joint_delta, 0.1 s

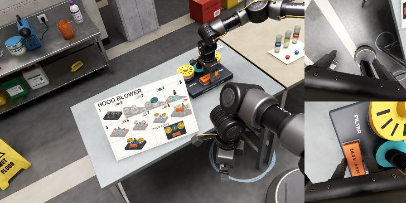R joints 90 20 -116 54 -68 15 83, 651 -292 62, 0 0 -100, 69 -72 0, 52. L joints -42 137 48 110 -73 29 148, 480 365 319, 0 0 -100, 0 -100 0, 110. Torso joints 811. Base. Camera 431 816 1100, 33 -62 -71, -94 -29 -19

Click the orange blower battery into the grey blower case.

R528514513535474497511500 L501499500502500500501500 B500500500
